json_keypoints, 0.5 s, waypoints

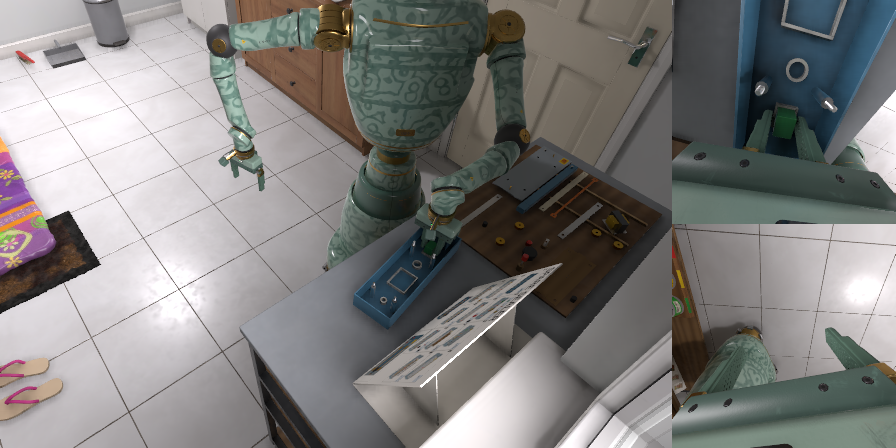R 103 -523 682, 0 0 -100, -56 -83 0, 110. L 521 50 833, 0 -1 -100, -64 -77 0, 33. Base. Camera 1336 -243 1798, -68 2 -73, 0 100 3
{"right": {"points": [102.2, -523.0, 802.1, 139.0, -469.3, 682.1, 66.2, -577.0, 682.0]}, "left": {"points": [521.1, 50.5, 952.6, 504.3, 29.6, 832.7, 538.2, 70.1, 832.5]}, "base": [0.0, 0.0, 0.000]}

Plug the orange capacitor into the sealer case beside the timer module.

{"right": {"points": [101.5, -522.2, 801.4, 137.4, -468.1, 681.3, 66.3, -577.0, 681.5]}, "left": {"points": [500.2, 54.9, 1022.5, 482.5, 31.2, 903.3, 519.9, 68.5, 902.0]}, "base": [-0.2, 0.4, -0.001]}
